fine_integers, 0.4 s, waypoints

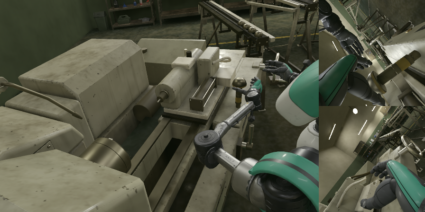R 524 -498 191, 92 38 7, 38 -93 1, 72, tips 15 3 125, 21 90 126, 4 90 125, -13 92 122, -28 91 109. L 534 -314 147, 95 -30 -12, 31 94 12, 94, tips 15 8 124, 21 -101 126, 4 -101 125, -12 -102 122, -28 -101 104. Camera -52 612 778, 69 -47 -55, -63 -77 -14
52390,-49792,19082,-19330,-3893,-20787,7231,1480,295,12458,2127,9040,12566,435,9012,12529,-1265,9155,12184,-2759,9107,10857,53443,-31377,14734,3566,16548,-1346,9366,1501,766,12440,2090,-10078,12584,403,-10121,12535,-1249,-10179,12157,-2809,-10098,10412

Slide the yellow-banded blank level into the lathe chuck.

52402,-49783,19107,-19326,-3895,-20788,7286,1464,238,12492,2122,9035,12568,438,9030,12530,-1262,9173,12183,-2747,9206,10838,54919,-31765,13108,3576,16551,-1345,9309,1513,773,12452,2085,-10090,12592,401,-10061,12547,-1251,-10164,12160,-2811,-10121,10450
